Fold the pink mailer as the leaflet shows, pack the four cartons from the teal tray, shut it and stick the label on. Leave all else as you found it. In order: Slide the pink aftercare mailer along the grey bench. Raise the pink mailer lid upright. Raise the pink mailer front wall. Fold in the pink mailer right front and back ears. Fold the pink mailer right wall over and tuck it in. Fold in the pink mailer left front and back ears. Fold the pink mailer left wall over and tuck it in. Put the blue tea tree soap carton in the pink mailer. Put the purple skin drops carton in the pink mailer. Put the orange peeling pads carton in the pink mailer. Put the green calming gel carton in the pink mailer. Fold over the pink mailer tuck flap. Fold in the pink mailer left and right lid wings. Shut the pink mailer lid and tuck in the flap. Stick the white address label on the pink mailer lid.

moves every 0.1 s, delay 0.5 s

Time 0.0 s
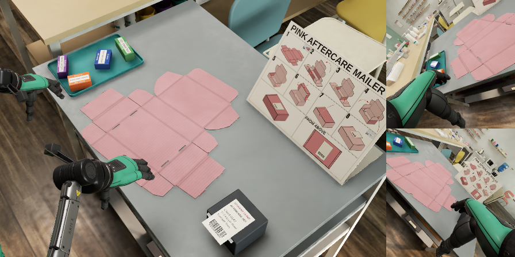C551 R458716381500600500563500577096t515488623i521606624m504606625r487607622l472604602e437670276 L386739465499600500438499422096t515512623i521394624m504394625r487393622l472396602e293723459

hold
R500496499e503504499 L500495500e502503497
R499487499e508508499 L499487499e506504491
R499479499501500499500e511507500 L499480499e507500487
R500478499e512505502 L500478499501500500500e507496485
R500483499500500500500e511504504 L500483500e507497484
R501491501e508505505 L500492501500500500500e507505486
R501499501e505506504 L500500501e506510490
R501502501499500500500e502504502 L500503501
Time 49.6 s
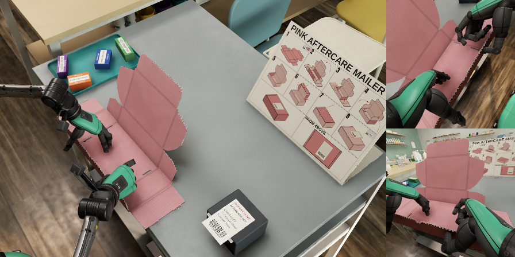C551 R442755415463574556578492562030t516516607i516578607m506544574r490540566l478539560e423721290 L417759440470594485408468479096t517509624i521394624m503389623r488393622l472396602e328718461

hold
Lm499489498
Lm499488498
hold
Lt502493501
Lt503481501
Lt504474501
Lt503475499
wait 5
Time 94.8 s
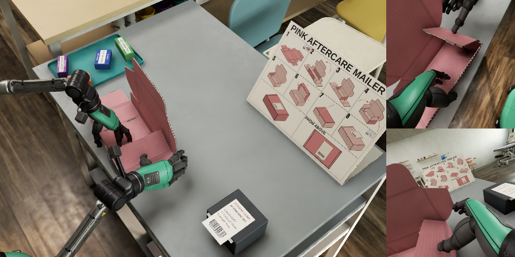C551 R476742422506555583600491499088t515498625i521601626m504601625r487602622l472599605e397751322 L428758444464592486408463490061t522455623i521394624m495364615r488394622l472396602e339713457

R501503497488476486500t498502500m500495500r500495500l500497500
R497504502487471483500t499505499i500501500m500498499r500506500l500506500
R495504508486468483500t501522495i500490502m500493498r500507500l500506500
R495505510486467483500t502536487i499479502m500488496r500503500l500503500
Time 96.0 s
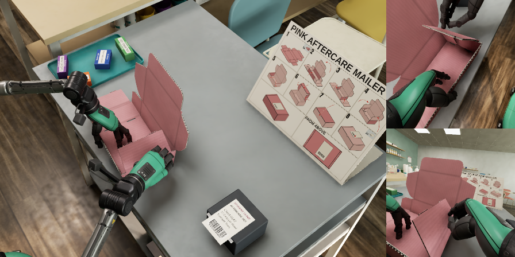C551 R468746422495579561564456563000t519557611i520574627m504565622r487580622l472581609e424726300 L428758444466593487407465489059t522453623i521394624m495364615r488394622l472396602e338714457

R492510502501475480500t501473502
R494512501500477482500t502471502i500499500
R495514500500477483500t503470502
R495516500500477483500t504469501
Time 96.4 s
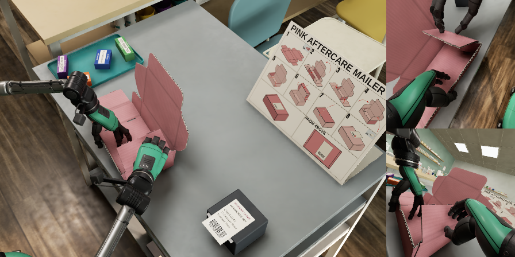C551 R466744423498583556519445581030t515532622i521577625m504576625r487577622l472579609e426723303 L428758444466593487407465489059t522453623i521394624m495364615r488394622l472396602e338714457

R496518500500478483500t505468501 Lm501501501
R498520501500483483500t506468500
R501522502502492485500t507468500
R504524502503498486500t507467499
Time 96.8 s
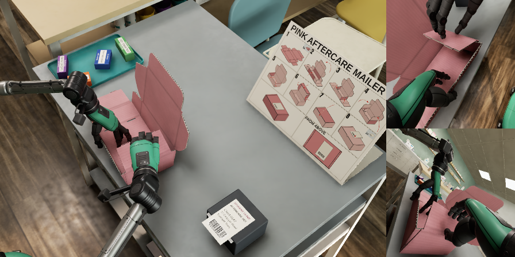C551 R463743423502582558478444580034t513527622i521577626m504576625r487577622l472579609e426725308 L428758444466593487407465489059t522453623i521394624m495363615r488394622l472396602e338714457

R506527501504501486500t507466499
R507527502504501489500t508465499
hold
R509524503499500500500t508465499i501499499 L503508502
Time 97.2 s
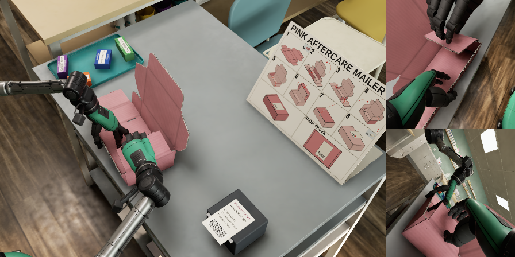C551 R460743423506579561441453566038t512523623i521576626m504576625r487577622l472579609e427724314 L427758444466593486407465489059t522452622i521394624m494362614r488394622l472396602e339714457

Rt509466499
R509524503t510467500
R508521503497501502500t511469500i501499500
R506514505495503500500t512471500
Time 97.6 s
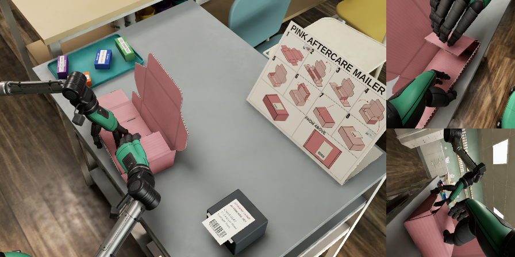C551 R460744423522571567431463562038t513524622i520577626m504576625r487577622l472579609e424727310 L427758444466593486407464489060t522452622i521394624m494361613r488394622l472396602e339714457

R504507506493505499500t511472500e505492498
R501501506493505499500t510475500i501500501
R501501504492506498500t509482499
R504504501490508496500t506491499i500501501 Lm501500501
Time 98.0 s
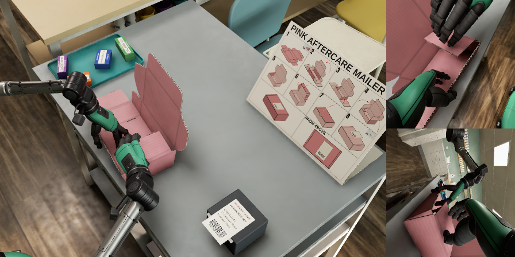C551 R460744423523570567431463562038t514523622i521577625m504576625r487577622l472579609e424727309 L427758444466593486407464489059t522451622i521394624m494361613r488394622l472396602e339714457

R505506499488510495500t504503499 Lm501499500
R505506499488511494500t502508500i499500500 Lt500498499
R506509500491509495500t500509500
R506517502496505496500t498508500
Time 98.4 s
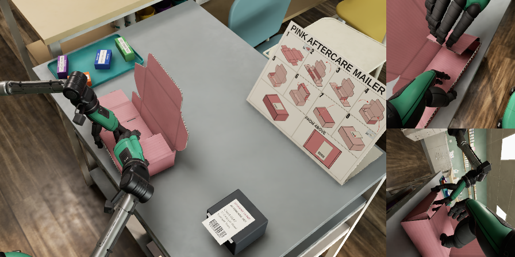C551 R460742425530575559434472570056t519505623i522575625m504576625r487577622l472579609e427723308 L428758444466593486407465489059t522452623i521394624m494363614r488394622l472396602e338714457

R505521505t499507500
R503518508501500499500t500507500
R502516508501499499500t499509500
R502515506t497512499
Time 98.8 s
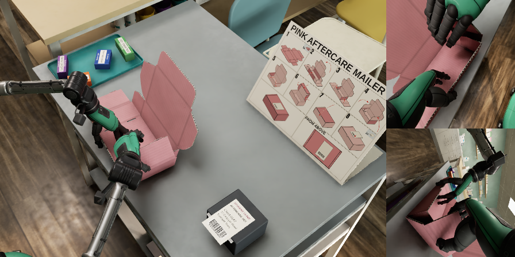C551 R462744423544580540443490582056t522505623i521576626m504576625r487577622l472579609e430718308 L428758444467593487407465489058t522452622i521394624m495363615r488394622l472396602e338714457

Rt497516499
Rt497518499
Rt497520499
Rt497522499
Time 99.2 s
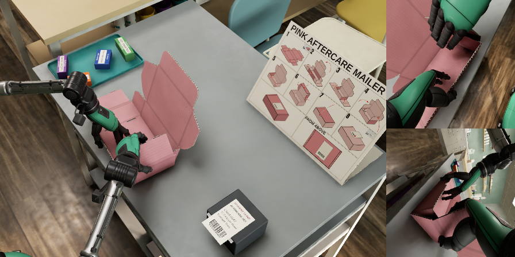C551 R463748424548579538446493584054t520507623i521576626m504576625r487577622l472579609e429720310 L427758444466593487407465489059t522451622i521394624m494362614r488394622l472396602e338714457

Rt497524498
Rt497527498
Rt498528498
R503512504t498530497
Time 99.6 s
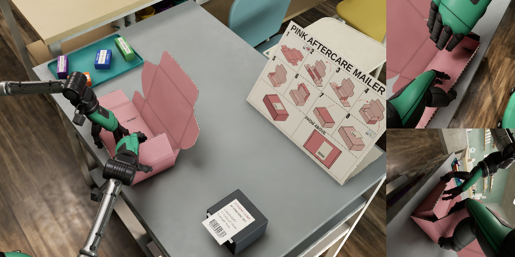C551 R463749425549579536446494584055t518506624i521576626m504576625r487577622l472579609e429720310 L427758444466593487407465489059t522451622i521394624m494361613r488394622l472396602e338714457

Rt498531497
Rt498532496
Rt498533496
Rt497534495
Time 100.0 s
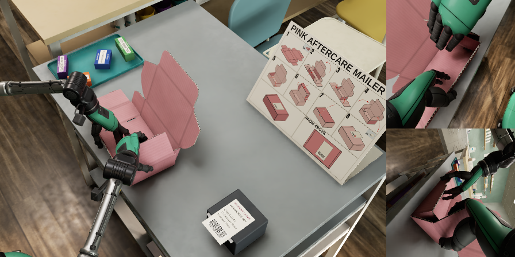C551 R463749425549580536447494585055t516506624i521576626m504576625r487577622l472579609e429720311 L427759444466593487407465489059t522451622i521394624m493361613r488394622l472396602e338714457

Rt497534495
Rt497534494
Rt497534494
R502514503503496498500t497534494
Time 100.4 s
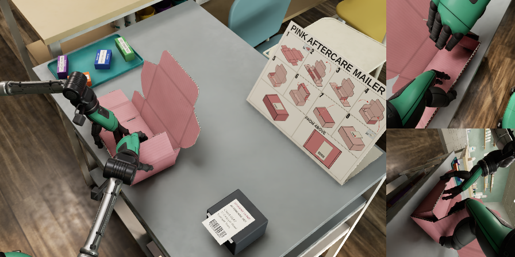C551 R463748425549580535447494585052t517509625i521576626m504576625r487577622l472579609e429719311 L427759444466593487407465489059t522451622i521394624m493361613r488394622l472396602e338714457

R502513503503496499500t497530495i500505500m500505500r500505500l500504500
R502501501505492504500t496524496i500510499m500510500r500510500l500510500
R501485499508488509500t496518498i500515499m500515500r500515500l501510499
R500472498510487512500t496508501i500517500m500516500r500516499l501510497
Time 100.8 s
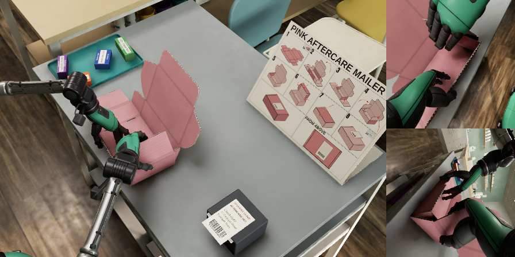C551 R463748425548580535448494585051t516510625i521576626m504576625r487577622l472579609e429719311 L427759444466593487407465489059t522451622i521394624m493361613r488394622l472396602e338714457

R500466498509489514500t498487503i500514501m500517500r500517499l500510496
R506474498502499520500t500480502r500510500l499510496
R515486499494511527500t502480499i500504500r500505500l499507497
R520493499490517531500t503483497i500502499l499505497e507484517
R521494499489518531500t503487498e507483517
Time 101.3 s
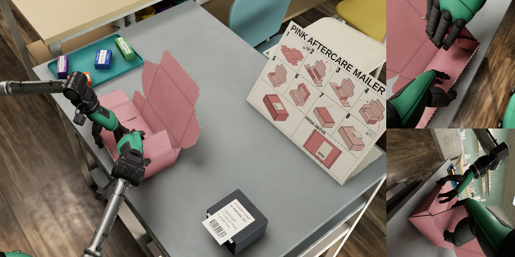C551 R463742424534583545440482578053t512524624i521592625m504592625r487593622l473589609e430719311 L428759444467593487407465489059t522451622i521394624m494362614r488394622l472396602e338714457

R521495498488519531500t502492499
R521497498488519531500t501496499
R522497497489520530500
R522500495491522529500t500499500
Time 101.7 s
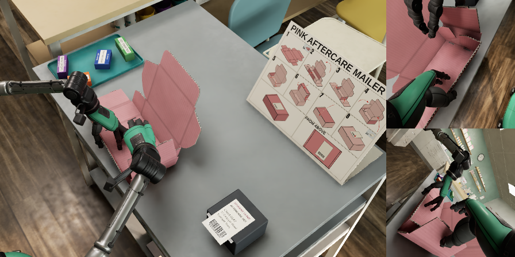C551 R466734423506592539460466585087t513499625i521600626m504603625r487603622l472599605e432714317 L428759444466593487407465489059t522451622i521394624m494361613r488394622l472396602e338714457

R523504492494525527500
R524508489498528524500
R524512486500531521500
R523515485501533519500e497513464
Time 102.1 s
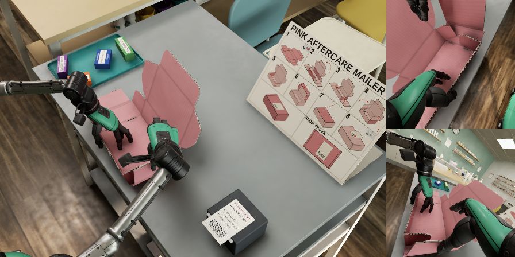C551 R473732421472592526501473596094t515491624i521598626m504603625r487603622l473599605e434707326 L428759444467593487407465489059t522451622i521394624m494361613r488394622l472396602e338714457

R523517486503533519500
R522521489504531521500
R520528498508526524500
R518533507512519524500
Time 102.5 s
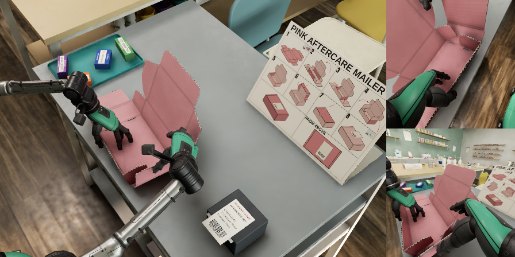C551 R482734417453579539548486587095t515491624i521598626m504603625r487603622l473599605e434709321 L428759444467593487407465489059t522451622i521394624m494361613r488394622l472396602e338714457

R512526507509510516500
R505512504503504506500
hold
hold
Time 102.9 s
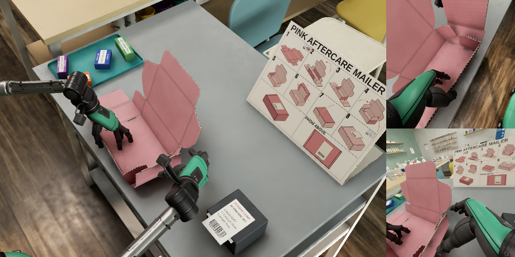C551 R490740413454564562581500559095t515491624i521598626m504603625r487603622l473599605e432713311 L428759444466593487407465489059t522451622i521394624m494361613r488394622l472396602e338714457

Lt501490493
Lt503475481
Lt503479483
Lt501488491m502504503
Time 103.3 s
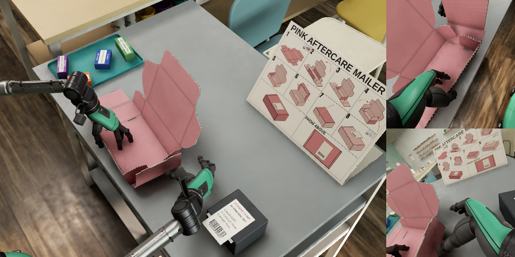C551 R494748416453548574587510548095t515491624i521598626m504603625r487603622l473599605e430719315 L428759444467593487407465489059t522451622i521394624m494361613r488394622l472396602e338714457

Lt499497498m502503503r500499500
Lt498499499m502502502r500498500
Lt497499499r500497499
hold
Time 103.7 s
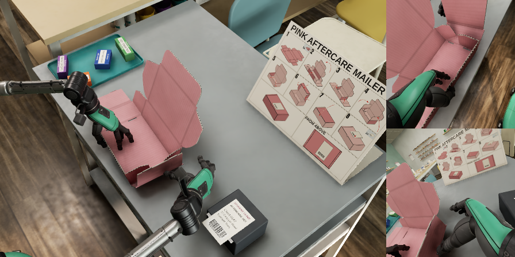C551 R494748416453548574587510548095t515491624i521598626m504603625r487603622l473599605e430719315 L428759444466593487407465489045t524436611i521394624m494359612r488393622l472396602e338714457

hold
hold
R498509509500500502500
R494514518501500504500
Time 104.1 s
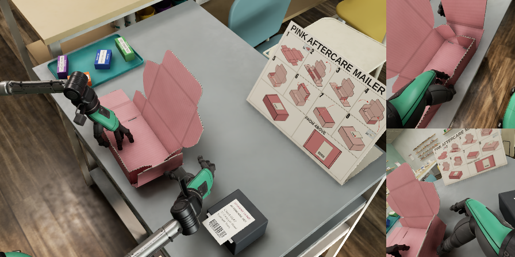C551 R494748416453548574587510548095t515491624i521598626m504603625r487603622l473599605e430719315 L428759444466593487407465489046t525437612i521394624m494359612r488393622l471396602e338714457

R491507524500500505500
R489496524500500505500
R487494524500499505500
R488496522499500504500
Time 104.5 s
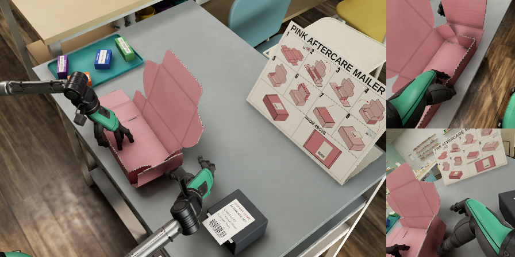C551 R493749417453548574587511548095t515491624i521598626m504603625r487603622l473599605e429719317 L428759444466593487407464489047t524438612i521394624m494359612r488392622l471397603e339714457

R493498515t501501500
R498500506500500501500i500505498
Rt502501500i500506498
hold
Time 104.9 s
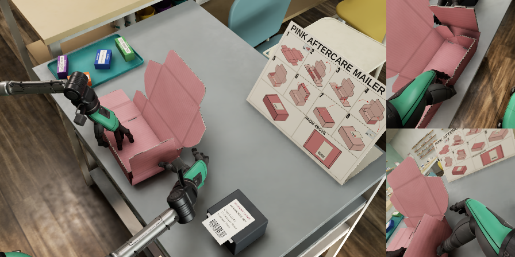C551 R488749426449544574585517549095t514490624i521598626m504603625r487603622l473599605e429719323 L428759444466593487407465489047t524438612i521394624m494359612r488392622l471397603e338714457

R500501502t501506501i501503499m500497500r500497500l500496502 Ll500499499
R498501506498495500500t500511501i501504499m500491500r500492500l500491504 L499508501
R496502510497491500500t500515501m500488500r500488500l500488503 L499509501
R497501511497492501500t500513500i500503499m500488500r500488500l500489502 L499510501
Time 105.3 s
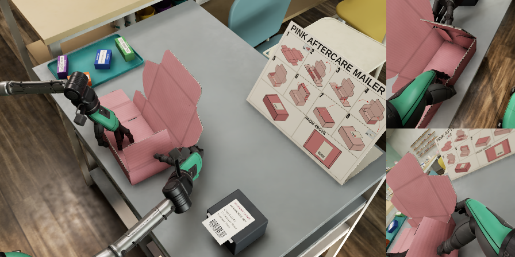C551 R486748430448543574585519549096t514491623i521599626m504603625r487603622l473599605e429719325 L428759444466593487407464489047t524438612i521394624m494359612r488392622l471397603e339714457

R498502508498496501500t501514500m500488500r500488500l500495500
R498503504498498502500t500514500m500488500r500488500l500496500
R498503501497498502500t500506501i500497501m500501500r500503500l500506500
R497504501497498503500t500512501i500492502m500501500l500509499
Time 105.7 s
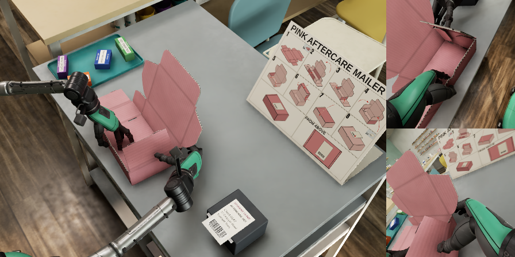C551 R485748431443544569582520554087t514497624i521603625m504595625r487595622l473589609e429717329 L428759444466593487407465489046t524438612i521394624m493359612r487392621l471399604e338714457

R497504500497499503500t500518499i500488503m500500499
R496503500497498503500t500522497i500487501m500494499r500499500l500499500
R497503500497498502500t500519497i500490500m500493499r500497500l500497501
Rt500515497i500492499m500491500r500494500l500494501
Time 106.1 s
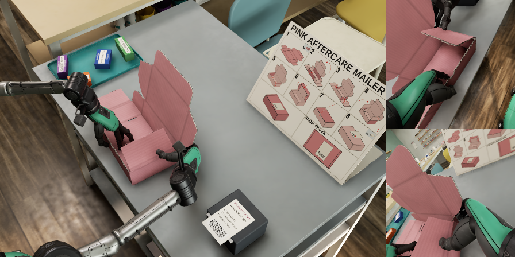C551 R483748432438545565578525558071t516507624i521603625m504583625r487583622l473585610e429714334 L428759444467593487407465489046t524437612i521394624m493359612r488392621l471399604e338714457

R500505501499501500500t499512497i500494498m500491499r500493500l500494500
R500506502500504499500t499511497i500494498m500490499r500493500l500493500
R499508502501507498500t498511498i500494499m500490499r500493500l500494500e501511479
R499509501502507498500t498506499m500490499r500498500l500493500
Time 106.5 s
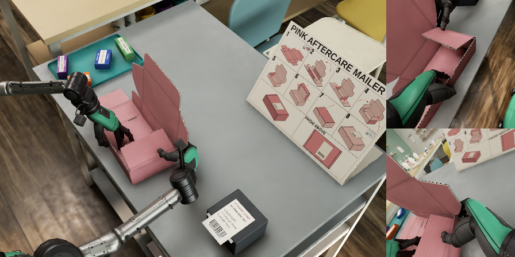C551 R481747431434544561575530559046t517524623i521587627m504583625r487587622l473589609e430713334 L428759444467593487407465489046t524437612i521394624m493359612r488392621l471399604e338714457

R498509501501504498500t497501501i500499500m500492500r500498500l500494500
R498510501501503498500t496498501i500502500l500495500
R498510502501503499500t496496502i500503500l500498500
Rt496495501i500503500m500495499
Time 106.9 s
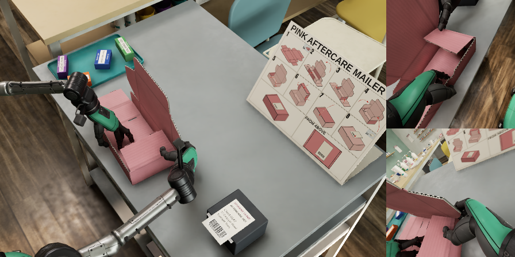C551 R481748431437545564578529556032t519531622i521580625m504577625r487581622l473582609e430714332 L428759444467593487407465489046t524437612i521394624m493359612r488392621l471399604e338714457

R498509501499500500500t496494501i500503500
Rt496494501
Ri500502500m499496500
Rt495495501m499497500 L499505500t499498499m502502502r500498500l500499500
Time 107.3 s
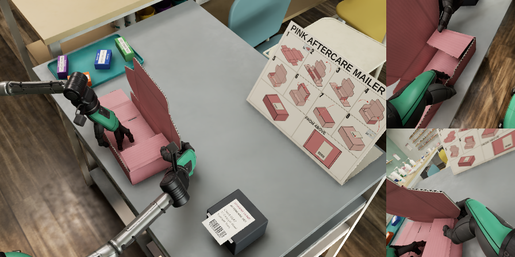C551 R481749432444544570583524551029t519532623i521579625m505574625r487579622l473574609e429718325 L428759444467593487407465489046t524437612i521394624m493359612r488392621l471399604e338714457

Rt495495501 L498485500t500499500m501501501r500499500
Ri500501500 L498462499498502504500t500501500m500501500r500501500
L502448497499506499500t501501500i500498500m499499499
L505451493501512495500t501502500i500497499m499499499l500499499
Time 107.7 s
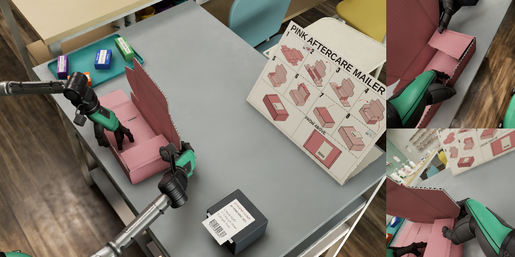C551 R481749432445544571583523550034t520529623i521582625m505573625r487579622l473574609e429718325 L428759444467593487407465489046t524437612i521394624m493359612r488392621l471399604e338714457

L510467491504521490500t501514506i500501500m504512507
L516483489506529485500t496524509i500504501m507522511l501500500
L519492489507532482500t494529509i500506502m508525511l501501501
L519495489506533482500t493528506i500505501m505520506r500502500e498502501
